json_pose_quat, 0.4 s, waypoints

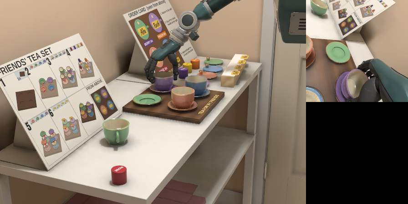R 454 -428 846, -1 0 -100, 91 42 -1, 71, tips 15 4 124, 21 89 125, 4 90 125, -13 84 122, -28 87 109. Base. Camera 207 1291 1433, 15 -92 -36, -99 -16 -2
{"arm": {"position": [0.454, -0.428, 0.846], "rotation": [0.003, -0.538, -0.843, 0.004], "gripper": 0.071, "thumb": [0.015, 0.004, 0.124], "index": [0.021, 0.089, 0.125], "middle": [0.004, 0.090, 0.125], "ring": [-0.013, 0.084, 0.122], "little": [-0.028, 0.087, 0.109]}, "base": [0.000, 0.000, 0.000]}

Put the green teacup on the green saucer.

{"arm": {"position": [0.454, -0.428, 0.848], "gripper": 0.090, "thumb": [0.015, -0.006, 0.124], "index": [0.021, 0.099, 0.125], "middle": [0.004, 0.100, 0.125], "ring": [-0.013, 0.099, 0.122], "little": [-0.028, 0.098, 0.106]}, "base": [0.000, -0.001, 0.000]}
